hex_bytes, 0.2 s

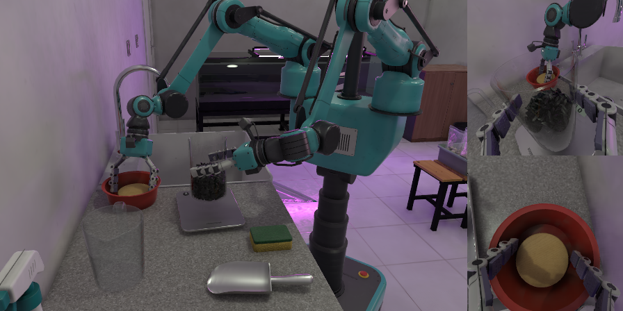R -295 508 955, -8 91 -40, -98 0 20, 105. L -75 387 890, -87 35 34, 36 0 93, 97. Camera 540, 0 38 93, 100 -1 0

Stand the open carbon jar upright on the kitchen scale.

80080C70680080080008D8008008008008008003EB
